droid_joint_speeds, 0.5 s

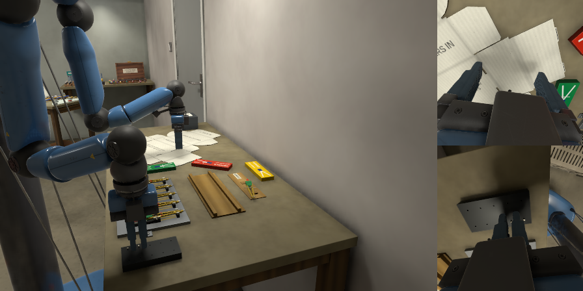R joints 33 -12 122 0 -110 45, 310 -366 39, 0 0 -100, -98 -20 0, 11. L joints 13 -2 116 0 -114 -13, 400 287 57, 0 0 -100, 0 -100 0, 94. Torso joints 686. Base. Camera 420 -941 441, 11 94 -31, 99 -13 -2

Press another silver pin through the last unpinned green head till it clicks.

[0.00, -0.01, -0.03, 0.00, 0.04, 0.00, 1.00, 0.00, 0.00, 0.00, 0.00, 0.00, 0.00, 0.00, 0.000, 0.000, 0.000, 0.000]
